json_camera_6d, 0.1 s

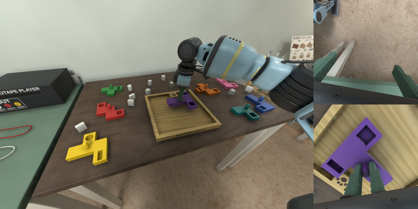R 115 -36 504, -1 76 65, -30 62 -73, 15. L -499 303 40, 0 76 65, -99 10 -12, 110. Base. Head -10 40. Camera 370, 0 -76 -65
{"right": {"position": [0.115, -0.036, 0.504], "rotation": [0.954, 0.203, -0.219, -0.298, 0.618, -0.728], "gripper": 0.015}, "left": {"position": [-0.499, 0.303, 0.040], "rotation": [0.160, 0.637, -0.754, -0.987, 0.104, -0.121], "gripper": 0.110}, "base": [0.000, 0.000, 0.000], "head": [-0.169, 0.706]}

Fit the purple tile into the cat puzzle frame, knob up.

{"right": {"position": [0.115, -0.033, 0.506], "rotation": [0.954, 0.203, -0.220, -0.299, 0.617, -0.728], "gripper": 0.000}, "left": {"position": [-0.499, 0.303, 0.040], "rotation": [0.160, 0.637, -0.754, -0.987, 0.104, -0.121], "gripper": 0.110}, "base": [0.000, 0.000, 0.000], "head": [-0.169, 0.706]}
